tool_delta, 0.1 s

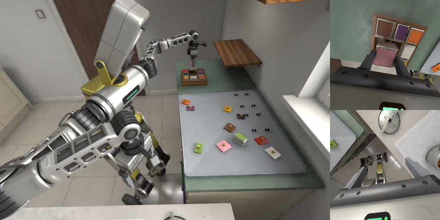R -122 511 281, 0 100 0, -49 0 -87, 110. L 165 628 1203, 0 100 0, -4 0 -100, 53. Base. Camera 753, -6 67 74, 100 8 0

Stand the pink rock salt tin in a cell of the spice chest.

L500486523501500500490 B500500500
